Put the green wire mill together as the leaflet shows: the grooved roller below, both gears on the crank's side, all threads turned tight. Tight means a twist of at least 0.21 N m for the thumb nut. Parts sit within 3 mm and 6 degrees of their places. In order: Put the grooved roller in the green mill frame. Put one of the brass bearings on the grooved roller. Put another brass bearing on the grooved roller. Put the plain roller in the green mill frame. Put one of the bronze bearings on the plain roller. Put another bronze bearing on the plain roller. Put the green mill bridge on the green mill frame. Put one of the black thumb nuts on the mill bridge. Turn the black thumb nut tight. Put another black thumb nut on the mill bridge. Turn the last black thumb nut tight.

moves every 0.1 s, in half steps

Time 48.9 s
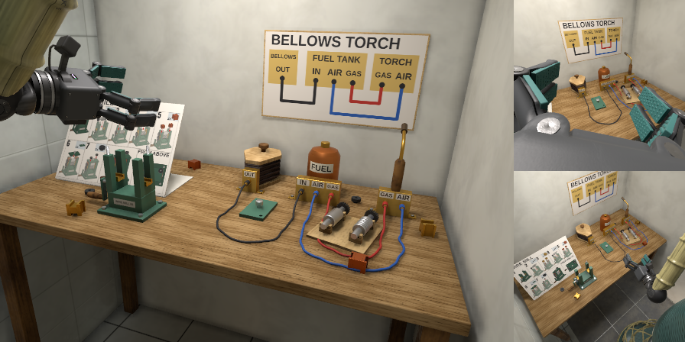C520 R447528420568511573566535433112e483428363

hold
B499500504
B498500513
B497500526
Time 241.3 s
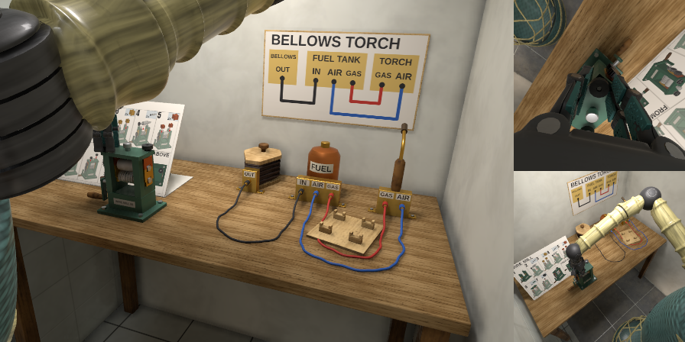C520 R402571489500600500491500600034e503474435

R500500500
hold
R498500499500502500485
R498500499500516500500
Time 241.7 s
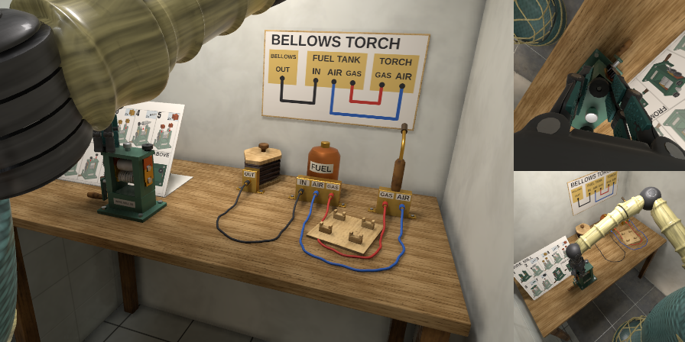C520 R402571489499600500492500600030e503475435

R500500500500538500500
R498500499500564500500
R498500499500588500500
R498500499500600500500
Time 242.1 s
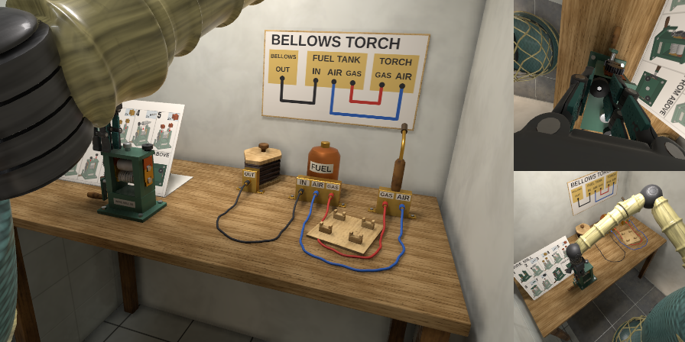C520 R402571489499600500544500590027e501470434

R498500499500604500490
R498500499498606499500
R498500499497606501500
R498498499499600502500
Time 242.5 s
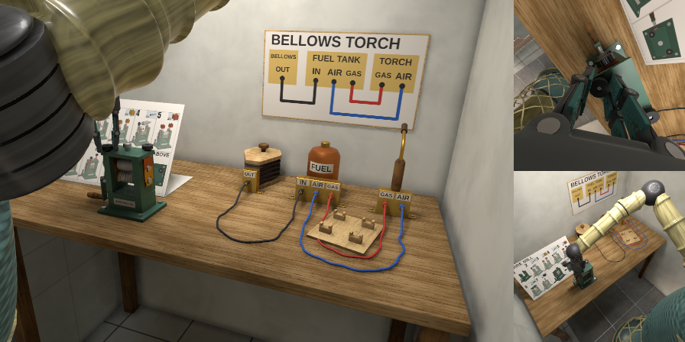C520 R402571489500600500595500531027e496463433

R498498499500586500500
R498498499500566500500
R498498499500544500500
R498498499499528502500
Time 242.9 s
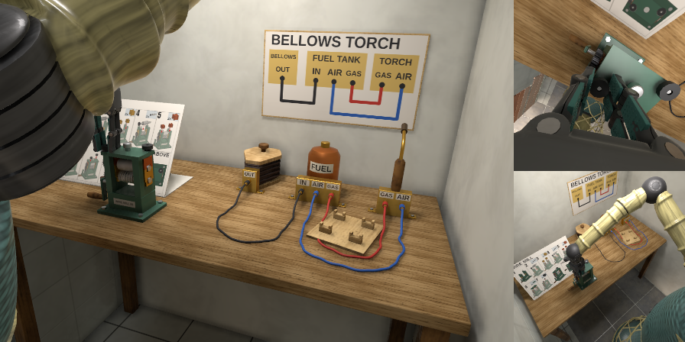C520 R402571489500600500599500488027e492457432

R498498499499524502500
R500500500500494500500
hold
hold
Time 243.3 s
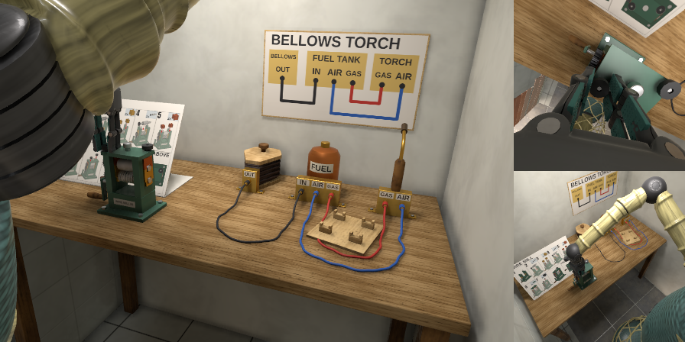C520 R402571489500600500599500488027e492457432

hold
hold
R500500500500512500500
R500500500500522500500
R500500500500518500500
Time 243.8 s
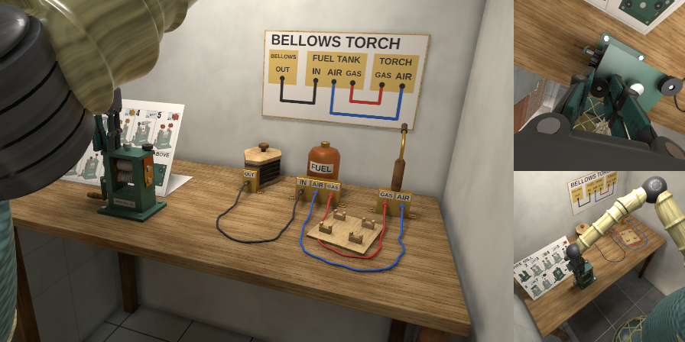C520 R402571489499600500598501480027e492456432

hold
hold
R500500500500508500500
R500500500500514500500
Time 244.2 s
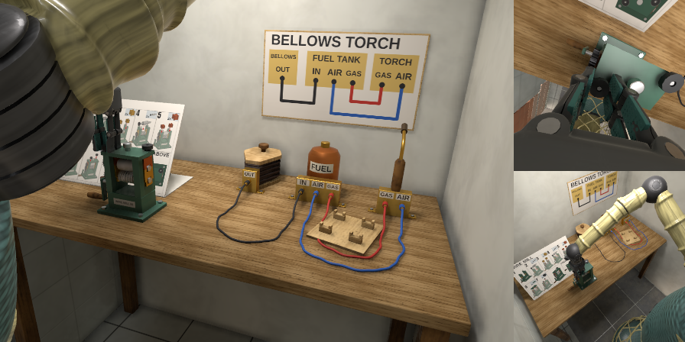C520 R402571489499600500597501476027e491455432

R500500500500512500500
hold
hold
R500500500500512500500
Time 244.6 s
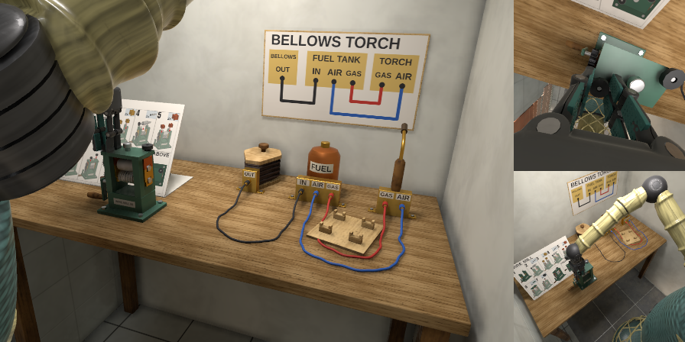C520 R402571489499600500596501471027e491455431

R500500500500520500500
R500500500500516500500
hold
hold
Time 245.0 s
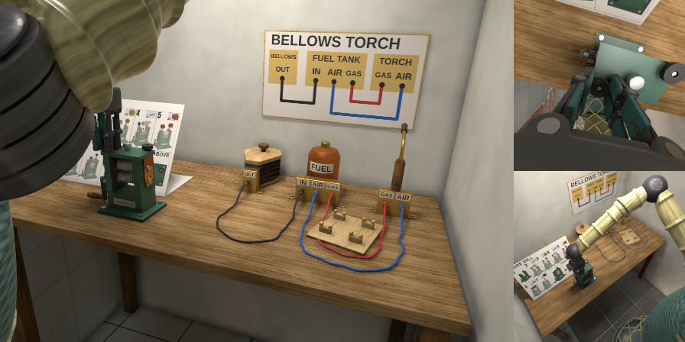C520 R402571489499600500593501463027e490454431

R500500500500502500510
R500500500500502500508
hold
hold
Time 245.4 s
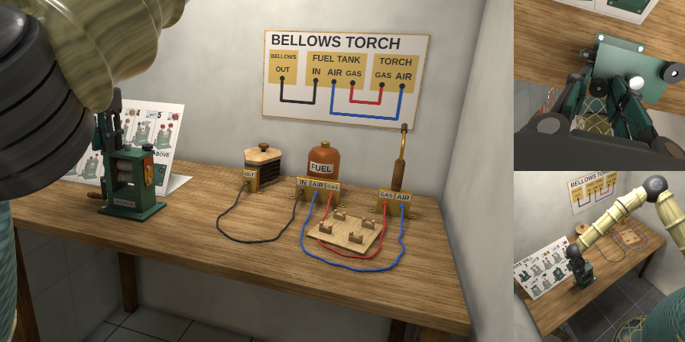C520 R402571489499600500593501463035e490454431

R498494499
R498470499
R500442493503500499516
R505424468511502502500
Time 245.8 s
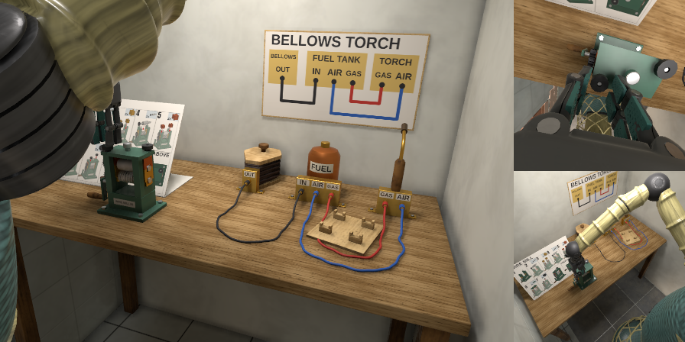C520 R402565489499600501593501462038e491450429

R510420441519502504531
R512426423529502506500
R513436412536502506527
R515446406537500504500
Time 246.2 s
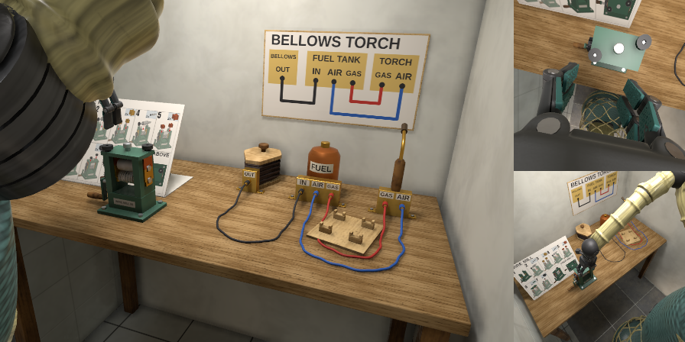C520 R405549473496597522592512462080e497431410

R514454408535498505500
R512466423526498504500
R511478443515498502500
R505490473
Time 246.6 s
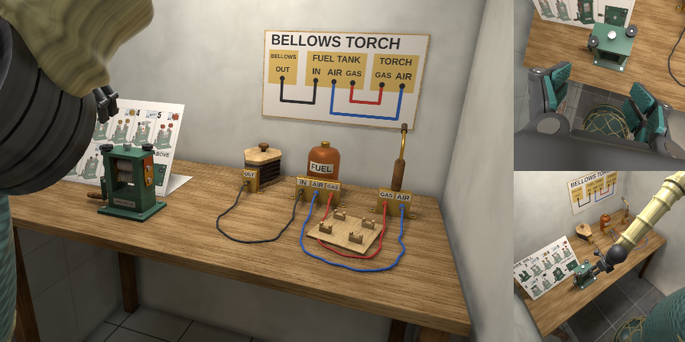C520 R408541456493591542592523467090e499417391

R500498493500500500500
R499500502
R499500502
hold
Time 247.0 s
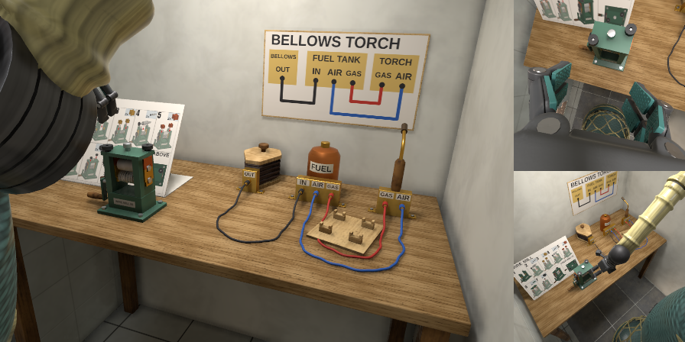C520 R408541455493591542592523467090e500416390

hold
hold
hold
hold
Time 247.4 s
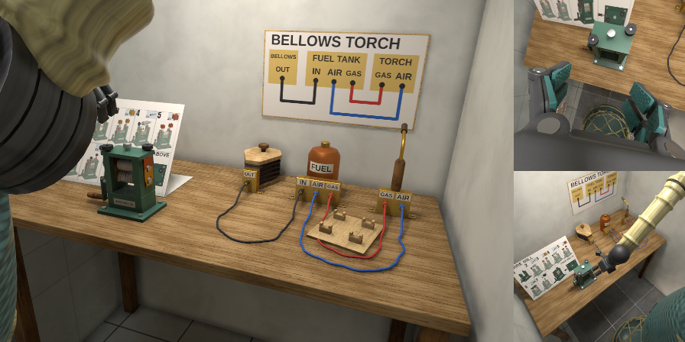C520 R408541455493591542592523467090e500416390

hold
hold
hold
hold
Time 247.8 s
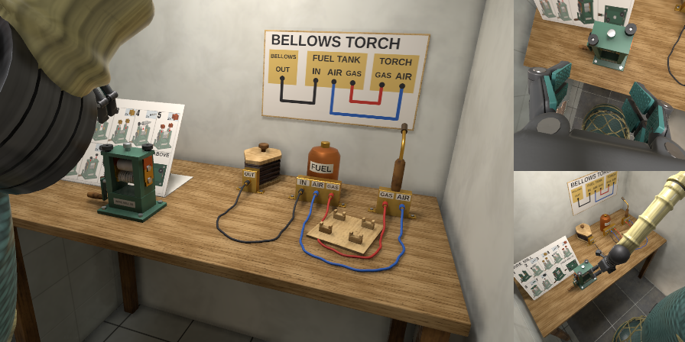C520 R408541455493591542592523467090e500416390

done
